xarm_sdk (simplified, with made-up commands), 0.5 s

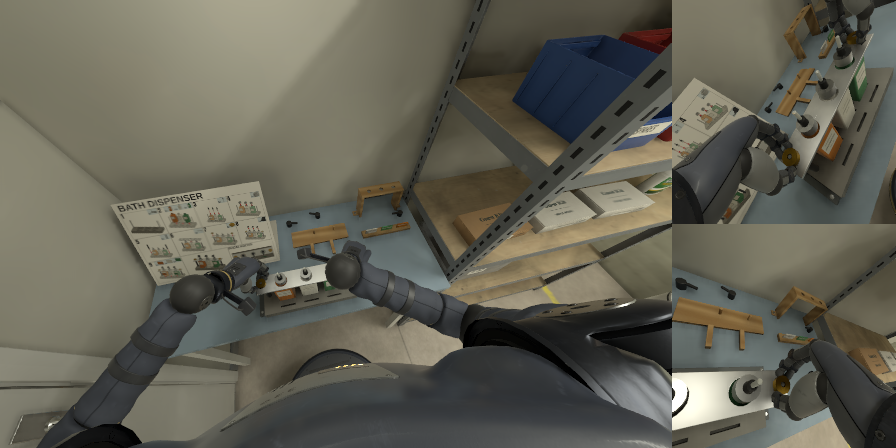R 393 -120 137, 0 0 -100, 83 -56 0, 22, tips 14 29 124, 24 64 125, 6 67 125, -10 43 56, -22 42 51. L 399 148 138, 0 -1 -100, -83 55 -1, 20, tips 15 -30 124, 25 -69 126, 6 -62 124, -10 -43 56, -22 -42 51. Base. Camera 121 -16 763, 56 -13 -82, -23 -97 0
right.set_servo_cartesian([392.8, -120.0, 137.5, 179.8, 0.0, 55.6])
right.set_gripper_position(194)
right.move_thumb(14.1, 28.5, 123.7)
right.move_index(23.6, 63.5, 124.8)
right.move_middle(6.3, 67.3, 125.2)
right.move_ring(-10.3, 43.0, 56.1)
right.move_little(-21.9, 41.8, 50.9)
left.set_servo_cartesian([398.7, 147.8, 138.2, -179.7, -0.3, -123.5])
left.set_gripper_position(176)
left.move_thumb(15.0, -30.2, 123.6)
left.move_index(24.5, -68.6, 125.8)
left.move_middle(6.2, -61.6, 124.2)
left.move_ring(-10.4, -43.3, 56.0)
left.move_little(-22.0, -42.0, 50.8)
base.move(0.0, 0.0, 0.0)

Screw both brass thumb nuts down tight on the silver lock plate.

right.set_servo_cartesian([392.2, -120.3, 137.5, 179.8, 0.0, 55.7])
right.set_gripper_position(292)
right.move_thumb(14.9, 23.0, 124.6)
right.move_index(23.5, 70.1, 124.8)
right.move_middle(6.3, 71.3, 125.2)
right.move_ring(-10.3, 40.6, 62.6)
right.move_little(-21.6, 39.8, 56.7)
left.set_servo_cartesian([397.6, 147.3, 138.1, -179.7, -0.2, -123.7])
left.set_gripper_position(296)
left.move_thumb(14.9, -22.6, 124.6)
left.move_index(23.9, -71.4, 125.7)
left.move_middle(6.0, -71.2, 124.7)
left.move_ring(-10.4, -40.8, 62.5)
left.move_little(-21.6, -39.9, 56.6)
base.move(0.0, -0.1, 0.0)
